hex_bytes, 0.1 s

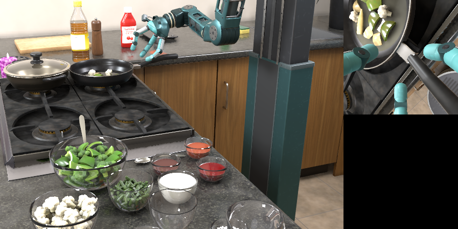R -114 459 1805, -58 78 -23, 73 62 29, 64, tips 0 -40 152, 35 20 152, -35 20 152. Base. Camera 582, 0 37 93, 100 -1 0

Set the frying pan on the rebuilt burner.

80282082A7FF811817915800800800800800800800800800800800800
